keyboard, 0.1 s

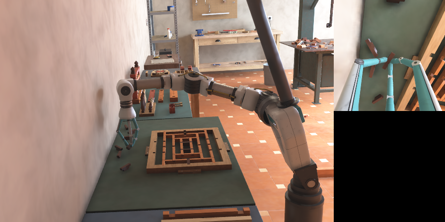R -227 673 1637, 0 100 0, 96 0 -27, 6, tips 0 -13 199, 4 6 197, -4 6 197. Base. Camera 710, -2 29 96, 100 6 0

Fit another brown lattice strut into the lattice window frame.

> d14 r10 s1 e3 z12 index 1 -1 1 middle -1 -1 0
